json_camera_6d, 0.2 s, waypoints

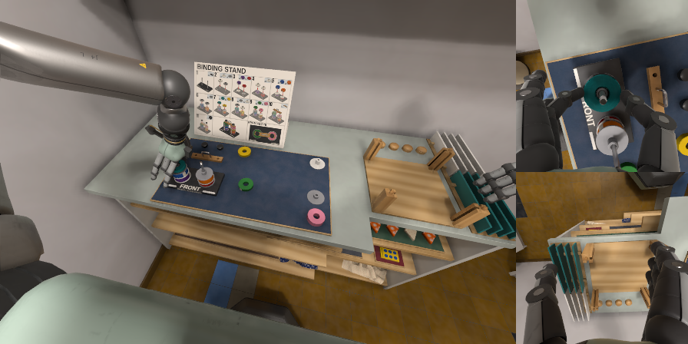R 577 48 420, 0 64 77, -98 -15 13, 126, tips 0 -75 145, 23 74 147, 0 74 147, -23 74 147. L -278 -27 673, -30 48 83, 47 -68 56, 49, tips 0 35 145, 23 -81 144, 0 -32 146, -23 -80 145. Base. Head 12 50. Camera 595, 0 -64 -77
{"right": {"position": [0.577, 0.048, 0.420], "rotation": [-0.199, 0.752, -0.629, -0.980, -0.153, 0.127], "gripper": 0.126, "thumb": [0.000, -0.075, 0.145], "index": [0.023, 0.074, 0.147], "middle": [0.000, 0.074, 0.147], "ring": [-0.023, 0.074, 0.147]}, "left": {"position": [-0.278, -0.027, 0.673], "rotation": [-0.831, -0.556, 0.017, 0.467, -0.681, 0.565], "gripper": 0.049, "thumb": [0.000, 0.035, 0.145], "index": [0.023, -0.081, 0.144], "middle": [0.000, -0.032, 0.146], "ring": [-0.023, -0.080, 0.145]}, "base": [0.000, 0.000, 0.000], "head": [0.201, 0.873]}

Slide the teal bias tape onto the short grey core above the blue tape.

{"right": {"position": [0.577, 0.048, 0.421], "rotation": [-0.199, 0.752, -0.628, -0.980, -0.153, 0.127], "gripper": 0.126, "thumb": [0.000, -0.075, 0.145], "index": [0.023, 0.074, 0.147], "middle": [0.000, 0.074, 0.147], "ring": [-0.023, 0.074, 0.147]}, "left": {"position": [-0.278, -0.024, 0.676], "rotation": [-0.831, -0.556, 0.018, 0.468, -0.681, 0.563], "gripper": 0.034, "thumb": [0.000, 0.022, 0.142], "index": [0.023, -0.081, 0.144], "middle": [0.000, -0.016, 0.143], "ring": [-0.023, -0.080, 0.145]}, "base": [0.000, 0.000, 0.000], "head": [0.199, 0.873]}
